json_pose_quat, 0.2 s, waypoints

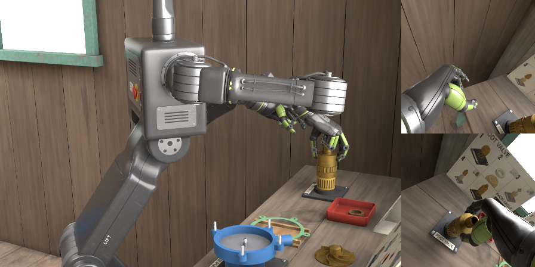R 480 -98 120, 1 2 -100, 81 -58 0, 48, tips 12 15 124, 24 77 126, 7 78 125, -10 43 56, -22 41 51. L 482 107 150, 44 -57 -69, -80 -60 -2, 32, tips 15 -14 124, 15 -80 125, 6 -44 74, -10 -40 66, -22 -39 60. Base. Camera -317 -1534 641, 26 93 -27, 96 -28 -2
{"right": {"position": [0.480, -0.098, 0.120], "rotation": [0.005, -0.889, -0.457, -0.010], "gripper": 0.048, "thumb": [0.012, 0.015, 0.124], "index": [0.024, 0.077, 0.126], "middle": [0.007, 0.078, 0.125], "ring": [-0.010, 0.043, 0.056], "little": [-0.022, 0.041, 0.051]}, "left": {"position": [0.482, 0.107, 0.150], "rotation": [0.168, 0.823, -0.413, 0.353], "gripper": 0.032, "thumb": [0.015, -0.014, 0.124], "index": [0.015, -0.080, 0.125], "middle": [0.006, -0.044, 0.074], "ring": [-0.010, -0.040, 0.066], "little": [-0.022, -0.039, 0.060]}, "base": [0.000, 0.000, 0.000]}

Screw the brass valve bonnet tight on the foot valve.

{"right": {"position": [0.480, -0.100, 0.119], "rotation": [0.006, -0.907, -0.422, -0.005], "gripper": 0.033, "thumb": [0.022, 0.053, 0.113], "index": [0.021, 0.058, 0.122], "middle": [0.006, 0.061, 0.120], "ring": [-0.010, 0.042, 0.056], "little": [-0.021, 0.041, 0.051]}, "left": {"rotation": [0.167, 0.823, -0.413, 0.353], "gripper": 0.033, "thumb": [0.015, -0.015, 0.124], "little": [-0.021, -0.039, 0.060]}}
